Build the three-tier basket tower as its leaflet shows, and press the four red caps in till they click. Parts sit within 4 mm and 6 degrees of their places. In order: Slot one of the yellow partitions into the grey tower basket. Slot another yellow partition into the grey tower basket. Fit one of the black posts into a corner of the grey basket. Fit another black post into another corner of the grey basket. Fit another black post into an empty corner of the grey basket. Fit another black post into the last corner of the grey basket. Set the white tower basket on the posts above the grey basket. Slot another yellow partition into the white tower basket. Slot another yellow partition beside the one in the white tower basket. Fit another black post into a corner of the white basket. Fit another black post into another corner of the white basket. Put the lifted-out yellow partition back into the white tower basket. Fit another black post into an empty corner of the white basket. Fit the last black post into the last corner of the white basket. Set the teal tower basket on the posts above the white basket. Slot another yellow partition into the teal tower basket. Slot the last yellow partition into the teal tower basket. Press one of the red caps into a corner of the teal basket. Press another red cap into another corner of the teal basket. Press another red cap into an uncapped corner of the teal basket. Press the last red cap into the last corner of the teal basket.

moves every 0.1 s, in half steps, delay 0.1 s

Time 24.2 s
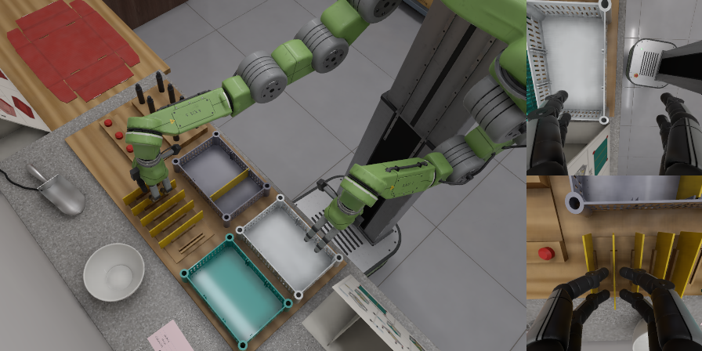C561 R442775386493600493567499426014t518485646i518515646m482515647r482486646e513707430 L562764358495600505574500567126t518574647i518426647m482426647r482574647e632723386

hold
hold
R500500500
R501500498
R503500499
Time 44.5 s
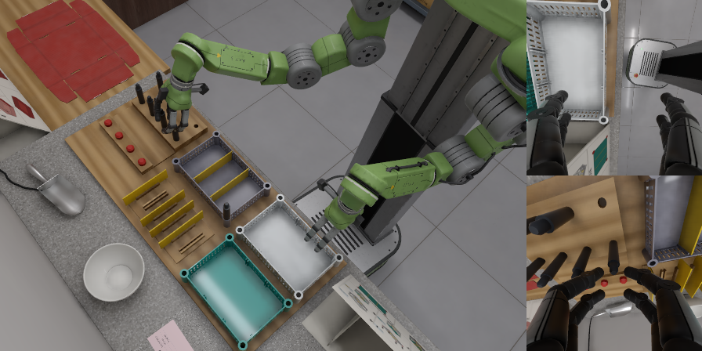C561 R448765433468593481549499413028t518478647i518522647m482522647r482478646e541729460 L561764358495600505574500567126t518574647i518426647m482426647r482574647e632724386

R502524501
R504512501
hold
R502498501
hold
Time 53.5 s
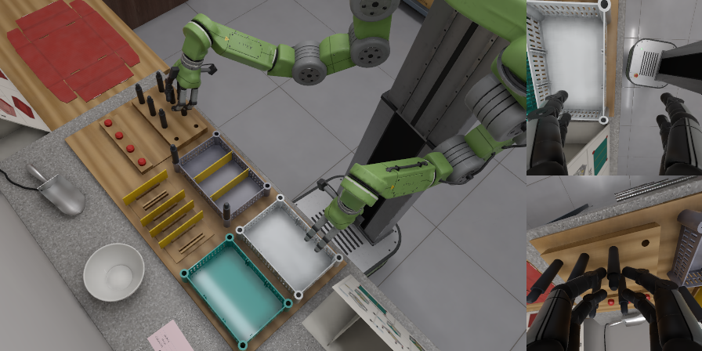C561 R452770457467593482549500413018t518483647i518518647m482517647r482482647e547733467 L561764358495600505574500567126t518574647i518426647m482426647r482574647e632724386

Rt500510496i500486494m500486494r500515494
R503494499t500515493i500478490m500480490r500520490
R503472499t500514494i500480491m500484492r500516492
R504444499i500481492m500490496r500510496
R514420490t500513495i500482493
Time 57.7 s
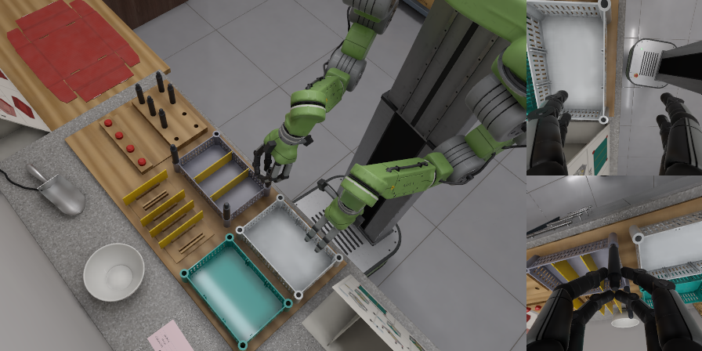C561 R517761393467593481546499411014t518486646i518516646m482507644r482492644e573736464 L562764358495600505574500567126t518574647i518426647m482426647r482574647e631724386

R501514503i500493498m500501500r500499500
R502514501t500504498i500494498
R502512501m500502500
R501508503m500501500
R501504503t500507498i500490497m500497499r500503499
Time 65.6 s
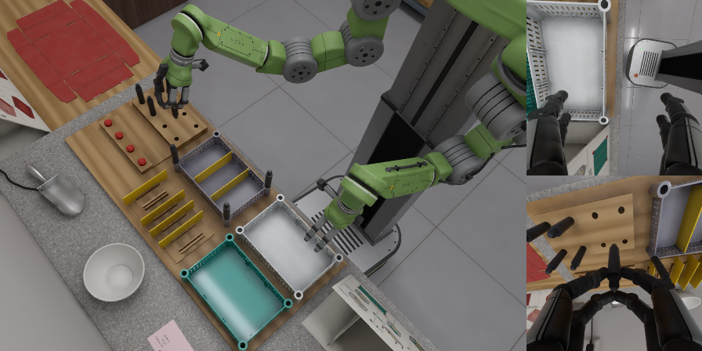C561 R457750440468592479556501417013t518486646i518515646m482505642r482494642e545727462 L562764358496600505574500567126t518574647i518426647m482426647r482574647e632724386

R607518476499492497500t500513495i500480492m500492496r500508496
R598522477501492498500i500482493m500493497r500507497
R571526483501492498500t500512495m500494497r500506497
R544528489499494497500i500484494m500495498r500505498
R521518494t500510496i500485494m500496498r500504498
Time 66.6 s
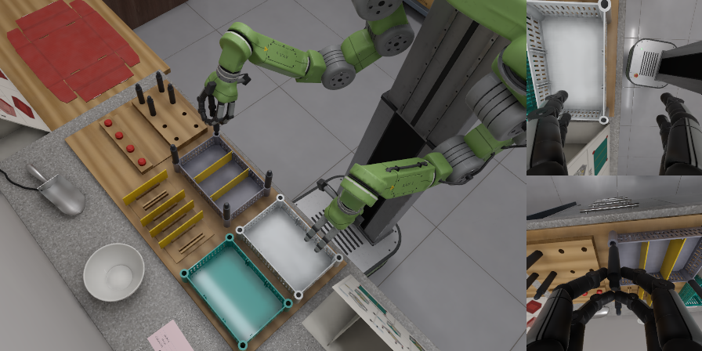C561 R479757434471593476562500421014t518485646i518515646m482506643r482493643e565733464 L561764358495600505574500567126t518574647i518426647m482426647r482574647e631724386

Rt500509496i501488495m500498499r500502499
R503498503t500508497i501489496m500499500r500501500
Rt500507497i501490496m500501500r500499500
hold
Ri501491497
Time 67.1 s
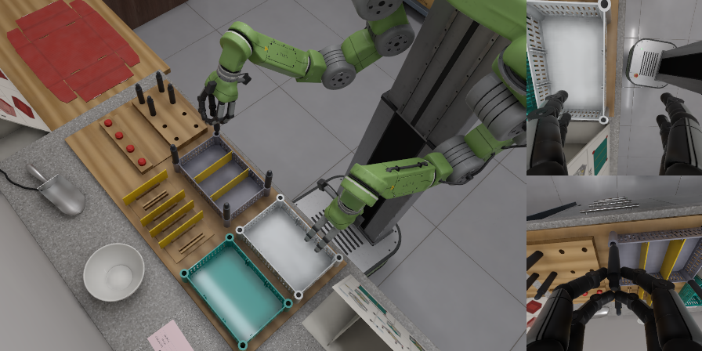C561 R479757435471593476562500422014t518485646i518515646m482507643r482492643e565733464 L561764358495600505574500567126t518574647i518426647m482426647r482574647e631724386

Ri501490497m500499500r500501500
R502502501t500509497i501487496m500497499r500503499
R502506501499500502500i501486495m500496499r500504499
R502508501499500504500i501487495m500497499r500503499
R501510503t500508497i501489496m500499500r500501500
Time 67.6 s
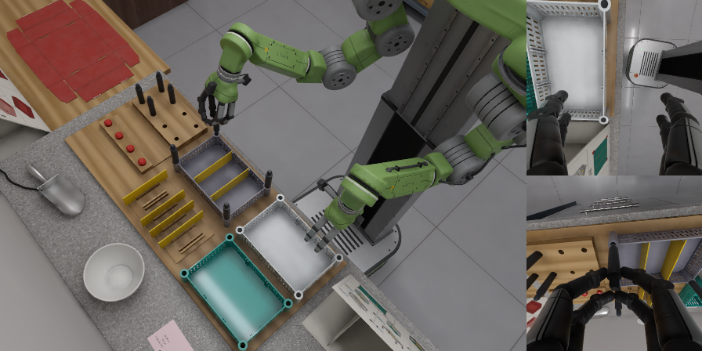C561 R479759435469592476562500422014t518485647i518515647m482507643r482493643e566734465 L562764358495600505574500567126t518574647i518426647m482426647r482574647e631724386

R503512503t500507497i501490496m500501500r500499500
R502512501t500506498i501492497m500502501r500498501
R503514499t500505498i501493497m500503501r500497501
R502516501i501493497
R502512501i501493497
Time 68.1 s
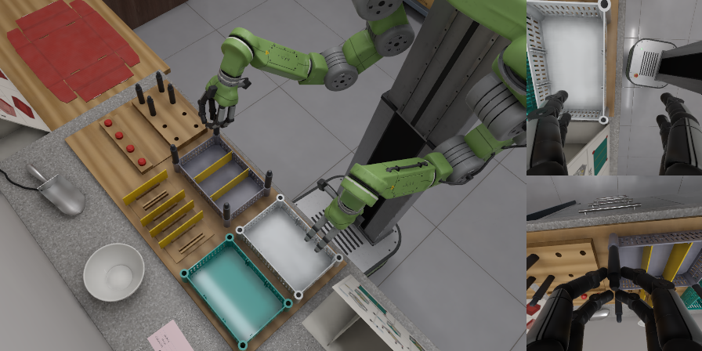C561 R479763435469592476562500422014t518485647i518516647m482509644r482491644e568736465 L562764358495600505574500567126t518574647i518426647m482426647r482574647e631724386

R502510501i501492497m500499500r500501500
R502506501t500507497i501489496m500497499r500503499
Rt500508497i501488496m500496498r500504498
Ri501488496
Ri501488496
Ri501488496
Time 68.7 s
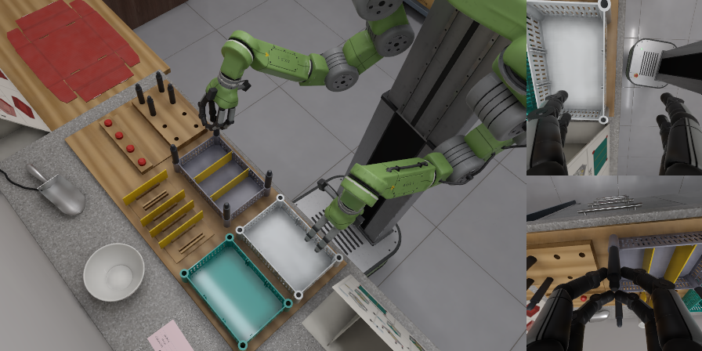C561 R479764435469592476562500421014t518485646i518515646m482507643r482493643e568736465 L562764358495600505574500567126t518574647i518426647m482426647r482574647e631724386

Rt500504499i500494498m500499500r500501500
R504500501t500501500i500499500m500500501r500500501
R504498501t500499500i500501500m500501500r500499500
Rt500498500i500502500m500502500r500498500
Rt500498500i500502500m500503500r500497500
Rt500497500i500503500m500503500r500497500
Rt500496500i500504500m500509502r500492502
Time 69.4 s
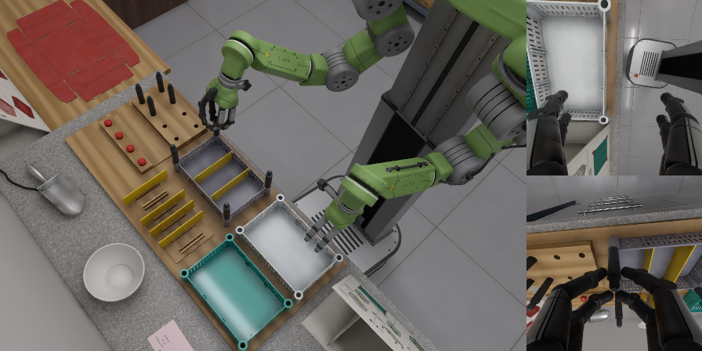C561 R479764435469592476562500421020t518482647i518518647m482510644r482490644e568736465 L562764358495600505574500567126t518574647i518426647m482426647r482574647e631724386

Rt500496500m500510502r500490502
Rm500509502r500491502
Lt500501500i500499500m500499500r500501500
Ri500501500m500503501r500497501 Lt500506497i500494497m500494497r500506497
Rm500502501r500498501 Lt500515490i500484491m500484491r500516491
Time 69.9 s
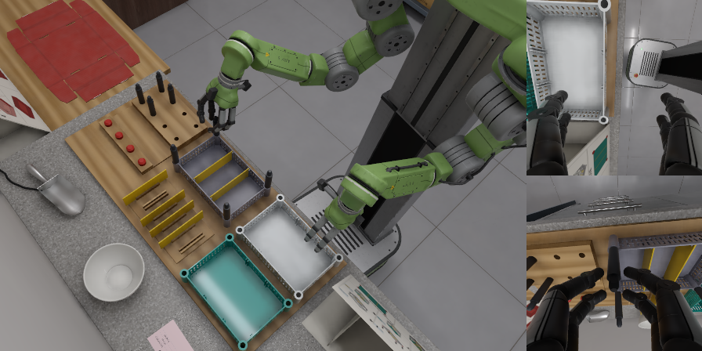C561 R479764435469592476562500421027t518478647i518522647m482520646r482480646e568736465 L562764358495600505574500567126t518576646i518424646m482424646r482576646e631724386

Lt500522484i500477485m500477485r500523485
Lt500521484i500478485m500478485r500522485
Rm500501500
hold
Lt500501499
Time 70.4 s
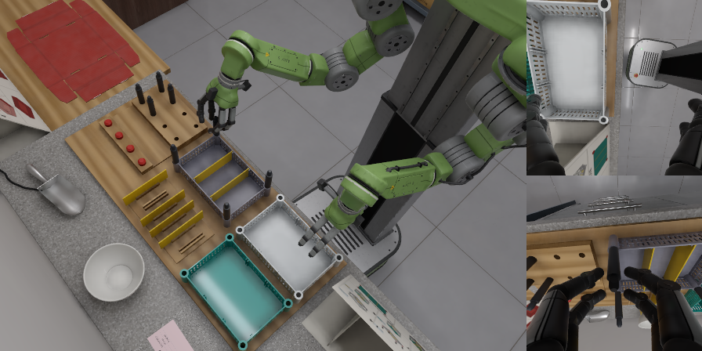C561 R479764435469592476562500421028t518478647i518522647m482522647r482479647e568736465 L562764358495600505574500567126t518601627i518398629m482398629r482602629e631724386

hold
R502492501 L496498499t500496503i500504503m500504503r500496503
R502472501 L480494496t500495504i500505503m500505503r500495503
R499450502 L459496491i500505503m500505503r500495503
R497428503503500497500 L432514484t500496503i500505502m500505502r500495502
R487418508506500494500 L414532479t500494505i500505503m500505503r500495503
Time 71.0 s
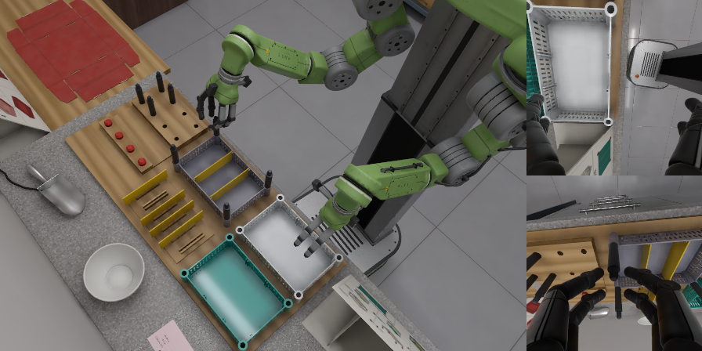C561 R479754435470592477562500421028t518478647i518522647m482522647r482479647e564732464 L553765356496600505574500567126t518596631i518404633m482404633r482596633e623724382

R467424519508502490500 L410538479499502502500t500494504i500506504m500506504r500494504
R447442533508502488500 L420538482t500499501i500501501m500501501r500499501
R431464545508502488500 L445536488t500496502i500506503m500506503r500494503
R426484552508502490500 L472528495t500500501i500500499m500500499r500500499
R431496551506502494500 L492514499t500500501i500499499m500499499r500501499
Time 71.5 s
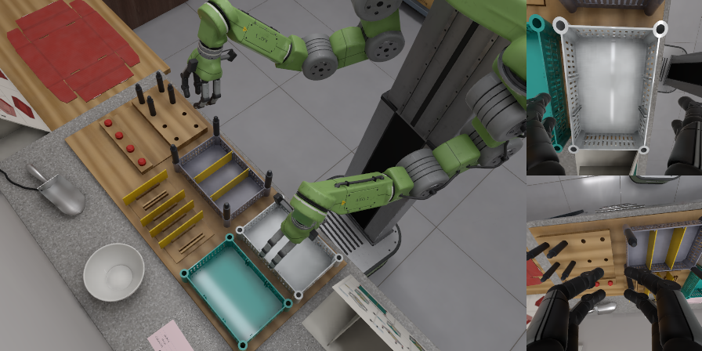C561 R466741443479596483561499421028t518478647i518522647m482522647r482479647e544718463 L535774352497600505574499567126t518590635i518411636m482411636r482589636e608727376

R441504546506502496500 Lt500501499
R459510531506502496500
R478514516
R492510504
hold
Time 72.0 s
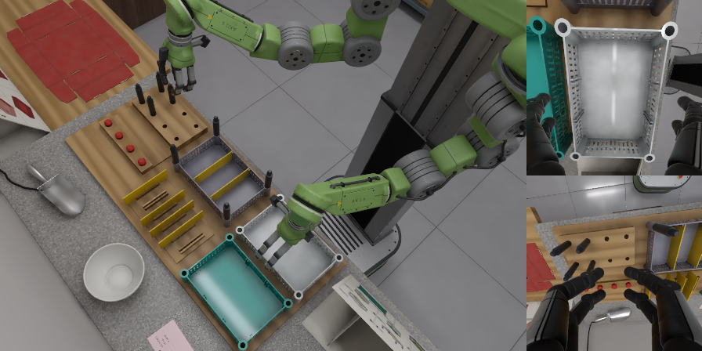C561 R453744452484598487560499420028t518478647i518522647m482522647r482479647e534715464 L534775352495600505574500567126t518591635i518409635m482408635r482591635e608727377

R504498499502500501500
hold
hold
hold
hold
L503500497
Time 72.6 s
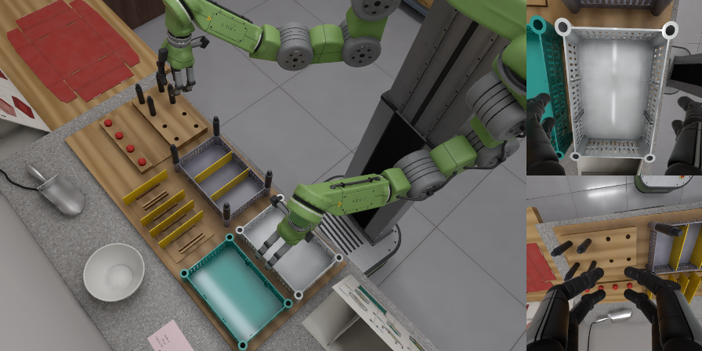C561 R453744452483598488560500420028t518478647i518522647m482522647r482479647e534715464 L534775352495600505574500567126t518591635i518408635m482408635r482591635e608727377

hold
hold
Re504486501 L504516499e497516497
L505534497
L505538497
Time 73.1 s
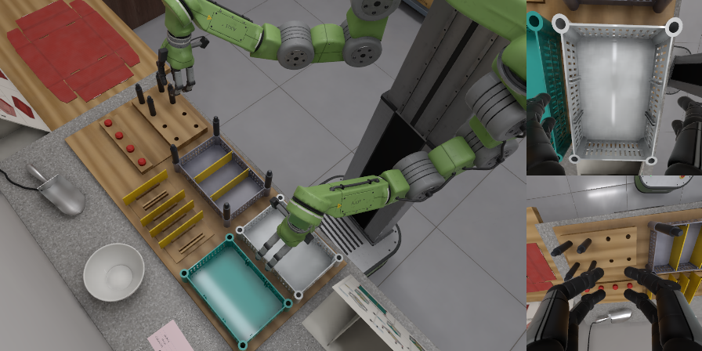C561 R453744452484598488560500420028t518478647i518522647m482522647r482479647e535713464 L534779351495600505574500567126t518591635i518408635m482408635r482592635e608730376

L504532499
L504520501
hold
hold
L503498499
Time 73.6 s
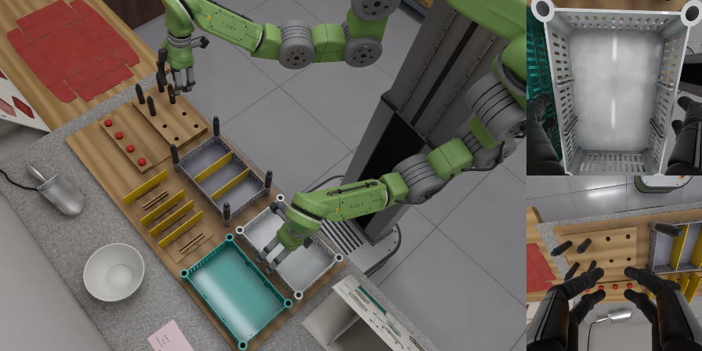C561 R453744452483598488560500420028t518478647i518522647m482522647r482479647e535713464 L535784351495600505574500567126t518591635i518408635m482408635r482592635e609732377

Lt500499502i500502502m500502502r500498502
Lt500496504i500505504m500505504r500495504
Lt500495504
Lt500493504i500506504m500506504r500494504
Lt500494504i500505504m500506504r500494504
Lt500499500i500505503r500499500
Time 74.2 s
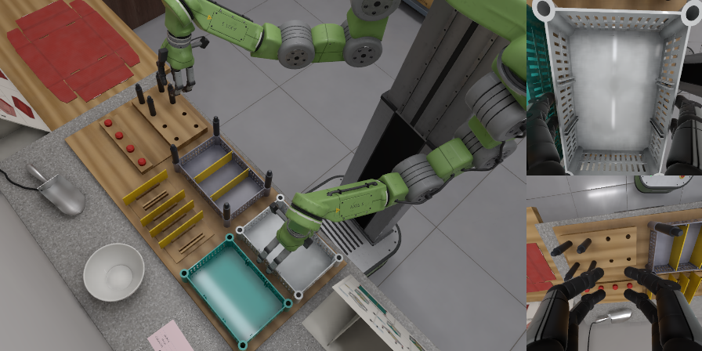C561 R453744452483598488560500420028t518478647i518522647m482522647r482479647e535713464 L535784351495600505574500567126t518585640i518415640m482415640r482586639e609732377

Lt500501499i500502502m500499500
Lt500493503i500513505m500513505r500487506
Lt500483507i500526509m500527509r500473510
Lt500475508i500537509m500538510r500461511
L504496501t500476508i500535509m500535509
L504474501
L502444501
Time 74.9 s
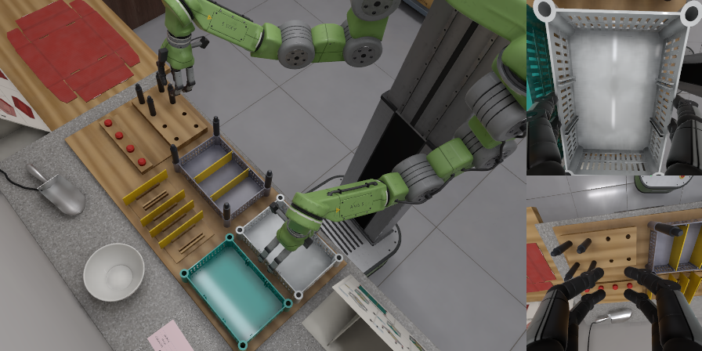C561 R453744452483598488560500420028t518478647i518522647m482522647r482479647e535713464 L535783351496600505574500567126t518583641i518418642m482418641r482584640e609731377

L503414499
L502396501
L502386501
L499388504
L483400520
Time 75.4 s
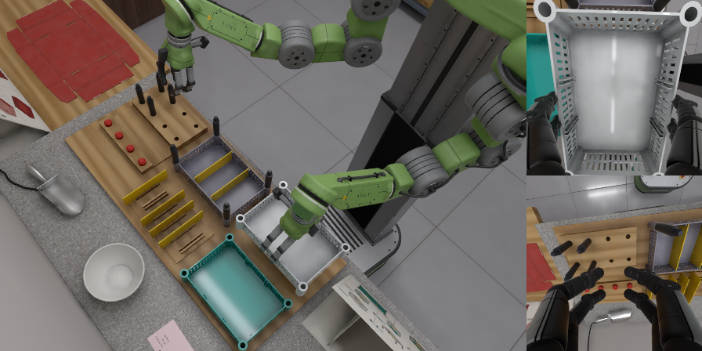C561 R453744452483598488560500420028t518478647i518522647m482522647r482479647e535713464 L534757351495600504574501567126t518583641i518418642m482418641r482584640e606717376

L466416540e458448499
L447448561
L432480575
L427498582
L427502582
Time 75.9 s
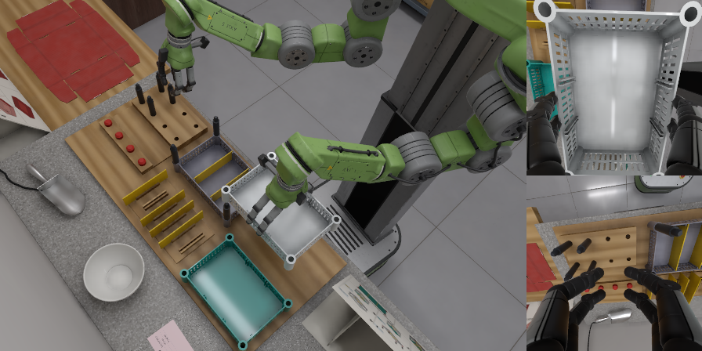C561 R453744452483598488560500420028t518478647i518522647m482522647r482479647e535713464 L519743368496600504574500567126t518583641i518418642m482418641r482584640e593707379

L429502582
R504498499 L429502582
L430502580
L430504580
L430504580t500476508i500533509r500462511
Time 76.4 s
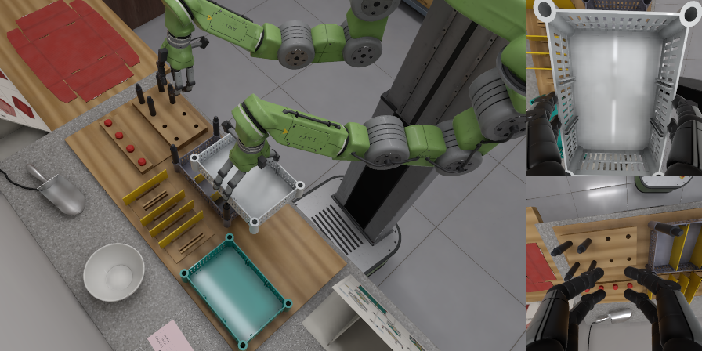C561 R453744452483598488560500420028t518478647i518522647m482522647r482479647e535713464 L501745388497600504574500567126t518583641i518418642m482418641r482583640e576702386

L434506573
L453512554
L472518533
L491514514
hold
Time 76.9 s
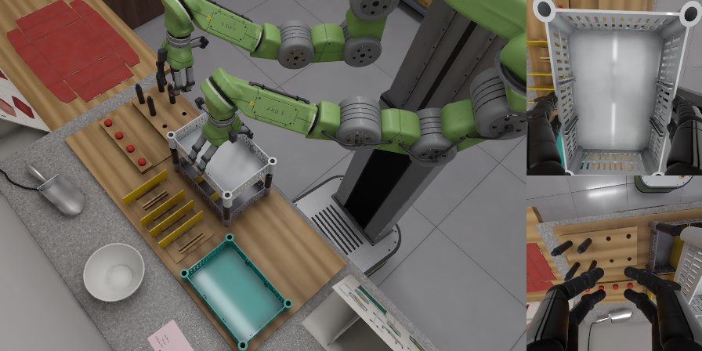C561 R453744452483598488560500420028t518478647i518522647m482522647r482479647e535713464 L487749404496600504574500567126t518583641i518418641m482418641r482583640e566699393

hold
hold
hold
hold
hold
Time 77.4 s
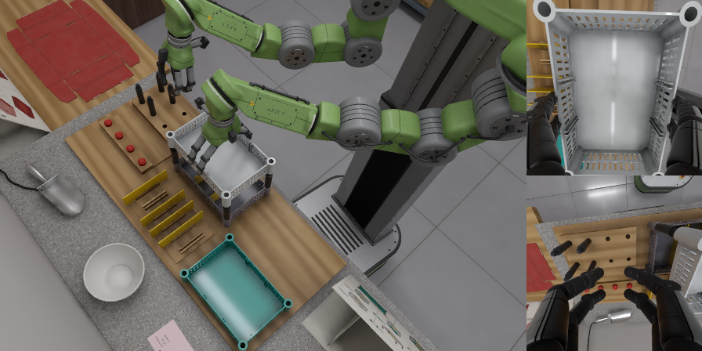C561 R453744452483598488560500420028t518478647i518522647m482522647r482479647e535713464 L487749403495600505574500567126t518583641i518418641m482418641r482583640e566699392

hold
L505502497
L505508497
L504510499
L503510499
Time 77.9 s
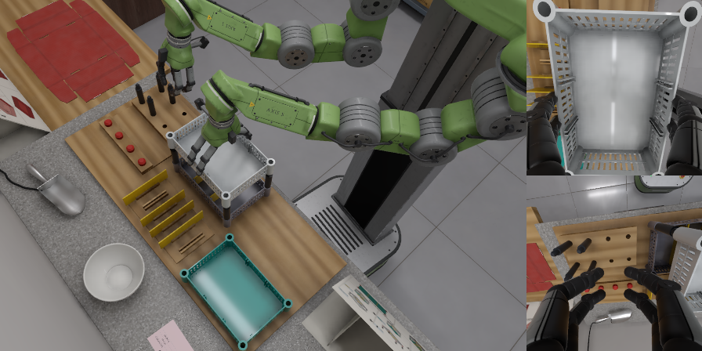C561 R453744452483598488560500420028t518478647i518522647m482522647r482479647e535713464 L487750403495600505574500567126t518583641i518418641m482418641r482583640e566700392

L502512501
L504514501e494512498
L504510499e498510499
L504506499e498504499
L504502499e498500499
